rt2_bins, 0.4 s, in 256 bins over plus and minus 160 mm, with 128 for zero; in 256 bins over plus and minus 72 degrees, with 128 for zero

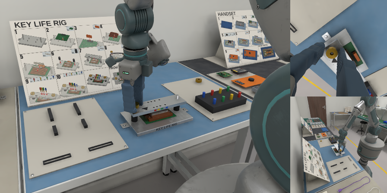R 504 144 66, 8 -4 -100, 87 -49 9, 36. Base. Camera -105 198 396, 88 -11 -45, -12 -99 2

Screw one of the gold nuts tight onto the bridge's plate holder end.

0 129 139 127 128 128 214 153 128 128 128
